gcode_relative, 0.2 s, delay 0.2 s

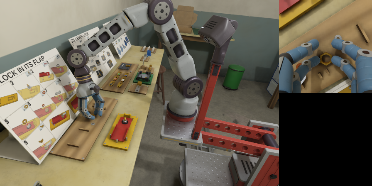R 728 309 32, -29 18 -94, 51 86 0, 21, tips 18 -19 147, 18 19 146, -18 19 147, -18 -19 147. Base. Camera 440 942 539, 12 -86 -49, -98 -19 8

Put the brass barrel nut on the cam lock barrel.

G91 G1 X0.0 Y0.0 Z0.0 A0.4 B0.3 C0.0 S11.1
M100 (thumb) 0.0 1.0 0.0
M100 (index) 0.0 -2.0 0.0
M100 (middle) 0.0 -2.0 0.0
M100 (ring) 0.0 2.0 0.0
